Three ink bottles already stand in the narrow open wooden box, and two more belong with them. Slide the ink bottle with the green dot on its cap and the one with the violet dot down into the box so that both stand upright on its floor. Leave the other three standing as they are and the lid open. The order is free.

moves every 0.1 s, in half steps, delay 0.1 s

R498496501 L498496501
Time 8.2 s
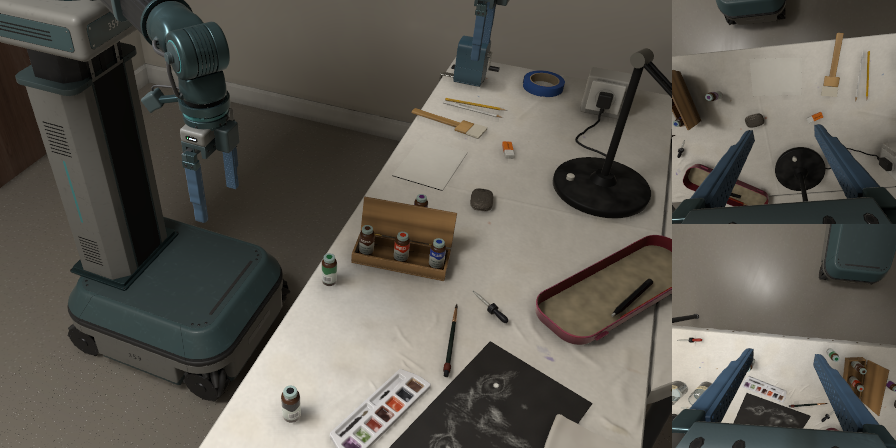C540 R453660456500600500540500592080e439597477 L575660587500600500541500591080e553597598

R494496499499504498500 L492496491498500497500
R488496496494512494500 L481496474497498492500
R480496491492520491500 L468494454495496489500
R473494487488528489500 L459494436494496483500
R469494484487532487500 L454492425493494481500
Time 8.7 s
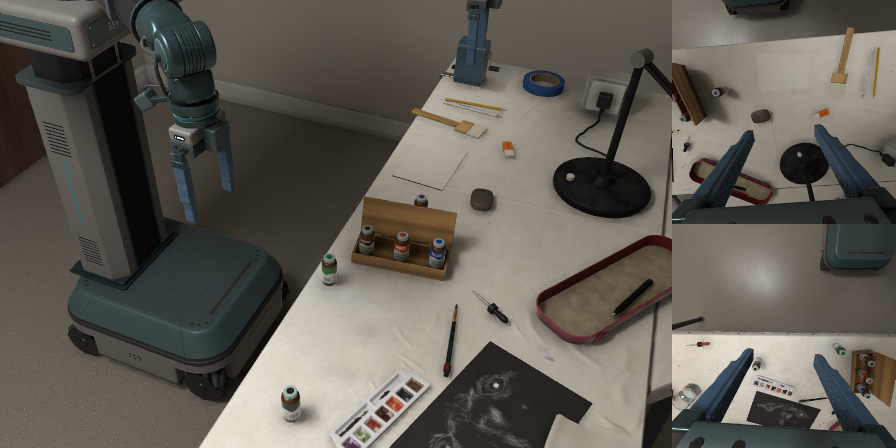C540 R451660455504600496550502587080e435597479 L571660580506600498539500592080e547597594

R467492485487532487500 L452490421493494481500
R469490484487532487500 L453488423493494481500
R469488484485532488500 L453488426492496479500
R469488484485532488500 L453486426492496479500
R468486483486532485500 L453484426493494481500
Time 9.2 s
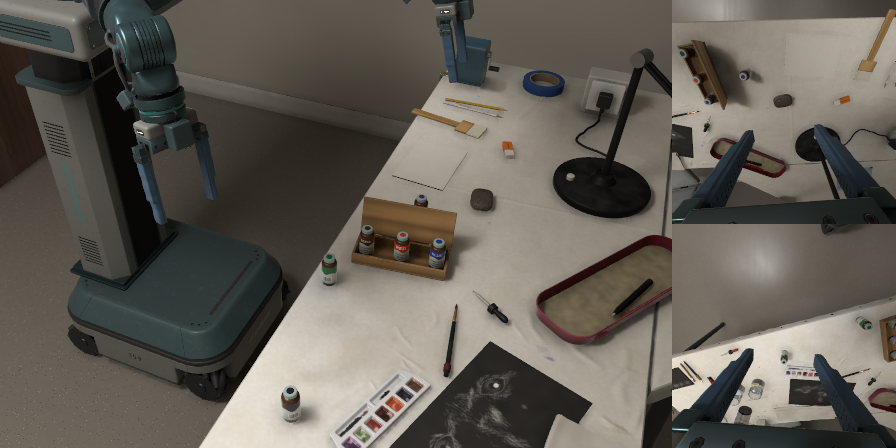C540 R442659450512597480574504567080e423597484 L559658559525596492534499594080e525597580

R468484483486532485500 L453482423491494482500
R466484484487532487500 L454480425491496482500
R470484486488528489500 L459480436494496483500
R476486489490522492500 L465482449496496486500
R485490495492514495500 L478488469495498492500
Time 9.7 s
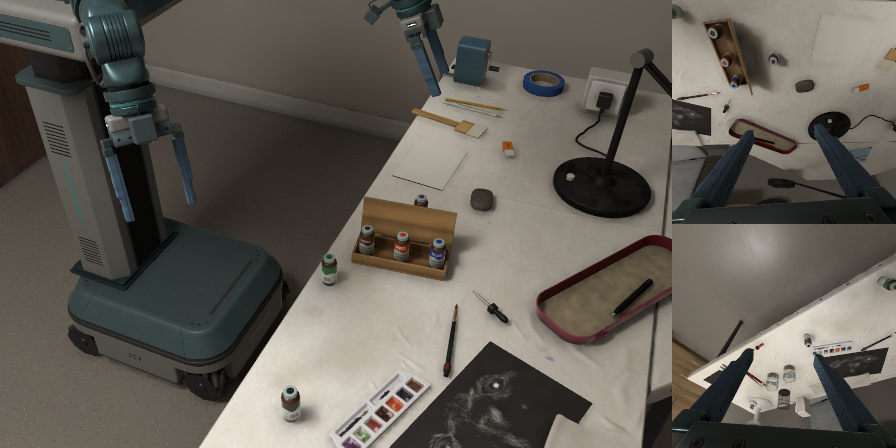C540 R434655445517592465590500544080e414597489 L547654539542590488529499596080e505597565

L491494489
hold
R499496503 L499496503500500500500
hold
hold
